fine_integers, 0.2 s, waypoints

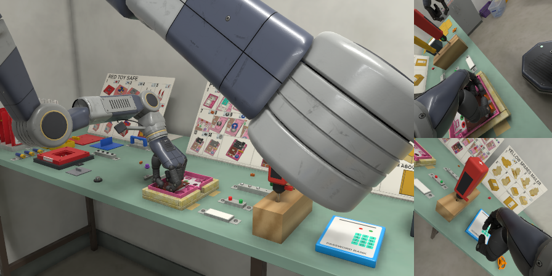R 435 -353 130, 0 0 -100, 99 17 0, 4, tips 18 33 106, 18 61 108, 6 44 74, -10 40 66, -21 39 59. L 480 86 33, 0 10 -99, 10 99 10, 5, tips 18 -32 107, 19 -61 108, 6 -44 74, -10 -41 64, -21 -38 57. Base. Camera -206 -532 428, 79 55 -27, 57 -82 -1
43549,-35297,13006,20229,24029,39,435,1788,3292,10632,1790,6096,10819,646,4358,7418,-994,4006,6598,-2146,3883,5925,48012,8597,3250,-1618,-31276,-1626,523,1786,-3233,10695,1851,-6147,10820,623,-4364,7360,-998,-4084,6375,-2088,-3807,5744,0,0,0

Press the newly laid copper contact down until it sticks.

43552,-35289,13012,20229,24028,42,449,1800,3218,10634,1761,6086,10816,642,4377,7375,-1002,4071,6550,-2118,3887,5929,48000,8614,3234,-1614,-31272,-1622,481,1780,-3250,10694,1824,-6082,10815,619,-4358,7365,-969,-4076,6546,-2089,-3828,5882,8,-2,1
